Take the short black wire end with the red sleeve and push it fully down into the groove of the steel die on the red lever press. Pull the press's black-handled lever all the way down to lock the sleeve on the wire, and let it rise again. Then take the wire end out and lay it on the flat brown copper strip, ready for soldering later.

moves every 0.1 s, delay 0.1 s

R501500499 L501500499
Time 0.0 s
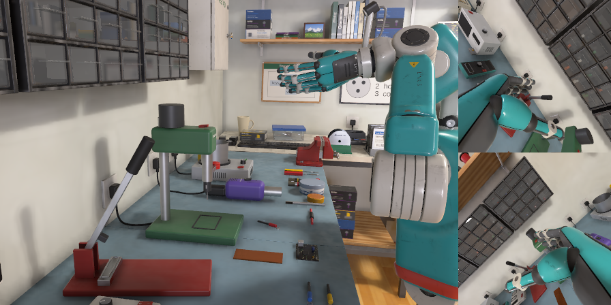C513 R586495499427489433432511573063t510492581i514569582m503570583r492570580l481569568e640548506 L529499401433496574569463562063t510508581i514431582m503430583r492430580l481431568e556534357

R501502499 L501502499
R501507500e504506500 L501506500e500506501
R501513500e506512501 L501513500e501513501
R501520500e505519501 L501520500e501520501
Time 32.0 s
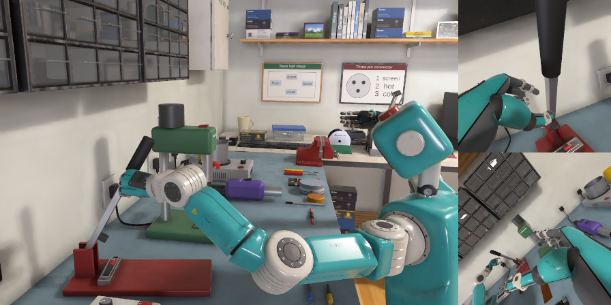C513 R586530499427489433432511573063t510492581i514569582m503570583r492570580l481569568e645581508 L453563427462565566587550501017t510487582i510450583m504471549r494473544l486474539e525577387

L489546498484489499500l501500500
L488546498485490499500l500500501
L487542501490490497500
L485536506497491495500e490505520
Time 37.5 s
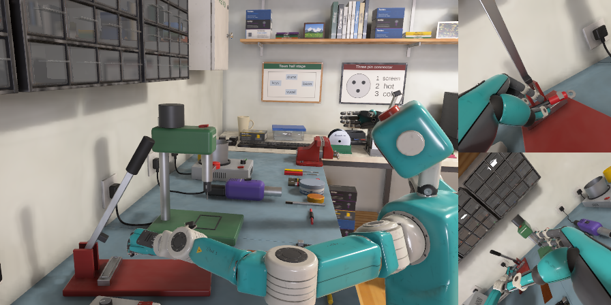C513 R586530499427489433432511573063t510492581i514569582m503570583r492570580l481569568e645581508 L455595433461572558584554490003t510481583i511464583m504471544r494473540l486473536e527580381

L526496508498519502500t501494498i501507497
L525497509498519501500
L525498510498519500500
L525499512498520499500i501505498
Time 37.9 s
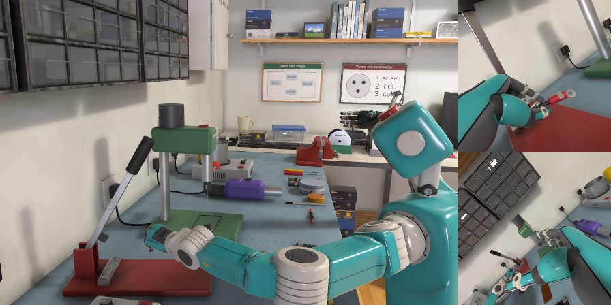C513 R586530499427489433432511573063t510492581i514569582m503570583r492570580l481569568e645581508 L466594437476573564576555467003t511481582i511465582m504471544r494473540l486473536e530578377

L524499512497520498500
L524499512497519498500
L523500512497519497500
L523500512497519497500
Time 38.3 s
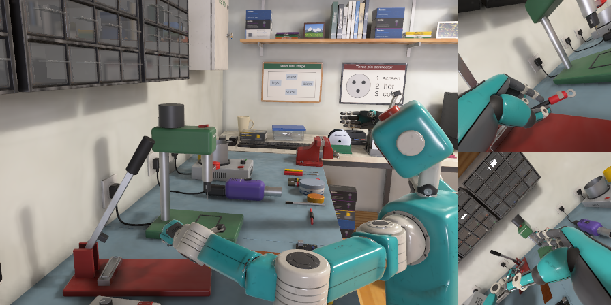C513 R586530499427489433432511573063t510492581i514569582m503570583r492570580l481569568e645581508 L476594442496576565566551445003t511481582i511465582m504471544r494473540l486473536e531580377

L523500512496519498500
L524500512496519498500
L524500512497519497500
L524501512497519497500
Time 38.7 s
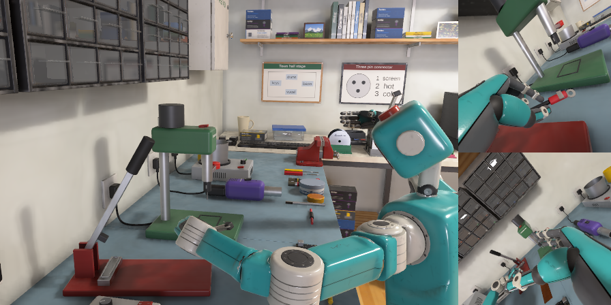C513 R586530499427489433432511573063t510492581i514569582m503570583r492570580l481569568e645581508 L485595447516579560550546426003t511481582i511465582m504471544r494473540l486473536e529580379

L523501512497519497500
L523500512497519497500
L524500512497519498500
L524501513496519498500
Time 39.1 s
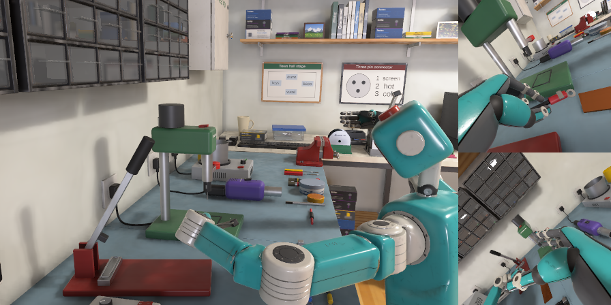C513 R586530499427489433432511573063t510492581i514569582m503570583r492570580l481569568e645581508 L495595452535580549529541413003t511481582i511465582m504471544r494473540l486473536e526580384

L525502513496519497500
L527504514495518497500
L529508515494516497500
L529514515493511498500
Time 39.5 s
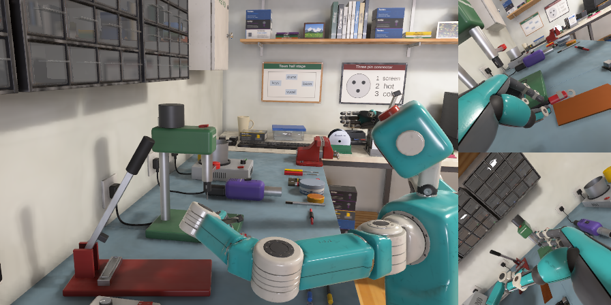C513 R586530499427489433432511573063t510492581i514569582m503570583r492570580l481569568e645581508 L505597457549581533507534406003t511481582i511465582m504471544r494473540l486473536e523581390

L526519513492505498500
L524523511491499499500
L521525509491495500500
L515520506494495501500
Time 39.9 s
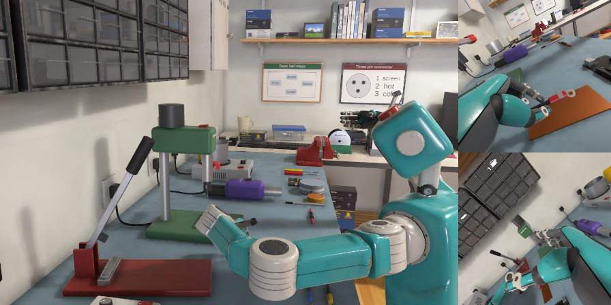C513 R586530499427489433432511573063t510492581i514569582m503570583r492570580l481569568e645581508 L516606463553583520502522403003t511481582i511465582m504471544r494473540l486473536e522582393

L508514503496497500500
L504509501
L502507500
L501504500
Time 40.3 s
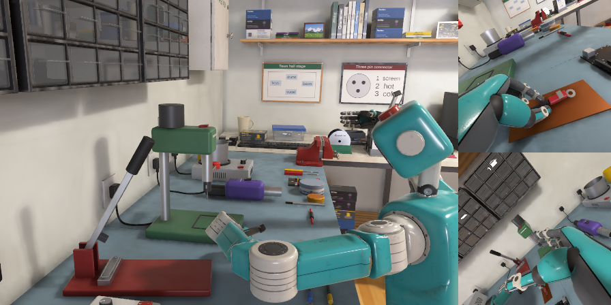C513 R586530499427489433432511573063t510492581i514569582m503570583r492570580l481569568e645581508 L519611464552584518506517402003t511481582i511465582m504471544r494473540l486473536e522583392

hold
Lt498495499m500500501
hold
hold
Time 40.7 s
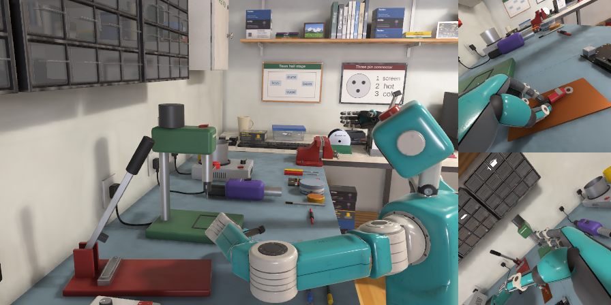C513 R586530499427489433432511573063t510492581i514569582m503570583r492570580l481569568e645581508 L518612464552584518506517402003t513480582i511464583m504471545r494473540l486473536e522583393

Lt498498500i500503499
Lt500500499i500501500m500500499
Lt500502500i500498500
Lt500505500i500496500
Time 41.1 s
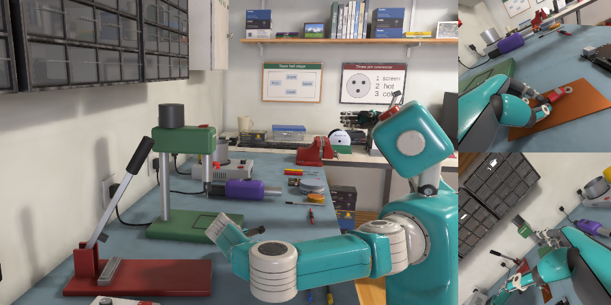C513 R586530499427489433432511573063t510492581i514569582m503570583r492570580l481569568e645581508 L518612464552584518506517402003t513480582i511463583m504471545r494473540l486473536e522583393

Lt499507501i500491500m500500501r500500501l500500501
L502500499t496508501i499491500l500501502
Lt495509501i499494500r500500502
Lt494510501m500500501l500501502
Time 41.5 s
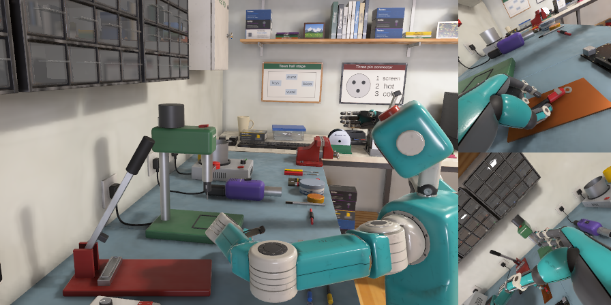C513 R586530499427489433432511573063t510492581i514569582m503570583r492570580l481569568e645581508 L519612464552584518506517402009t514481581i510455583m504471545r494473541l486474537e522584393

L501495499t494511501m500500501l500500501
L501485498501500501500t493512501m500500501r500500501l500500501
L501473496505502500500m500500501
L501464493511504500500t500496500m500500501r500500501
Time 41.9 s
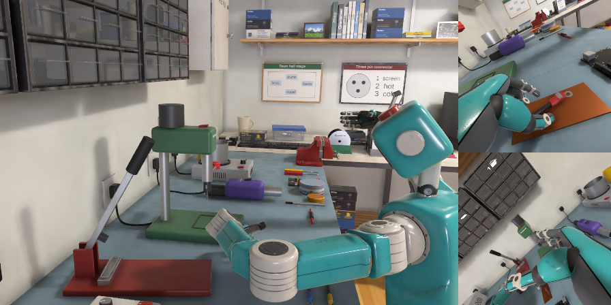C513 R586530499427489433432511573063t510492581i514569582m503570583r492570580l481569568e645581508 L519608464551584518506518402020t508492582i510453583m504471546r494473542l486474539e522583392

L501462492515506500500t502492500m500500501r500501501
L501465492516507500500t503492500m500500502
L500471493514506499500
L500478495510504499500
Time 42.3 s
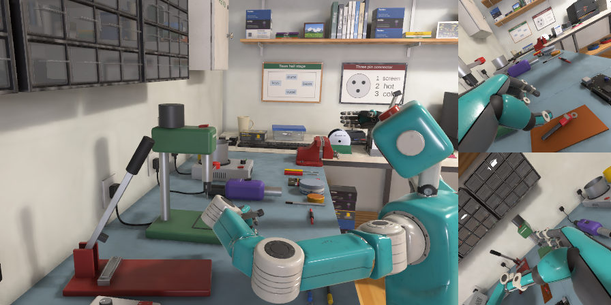C513 R586530499427489433432511573063t510492581i514569582m503570583r492570580l481569568e645581508 L519593461554579531498538407013t509485582i510453583m504471548r494473543l486474539e523581389

L501486496506503500500m500500501
L502493498
L502498499501500500500
hold
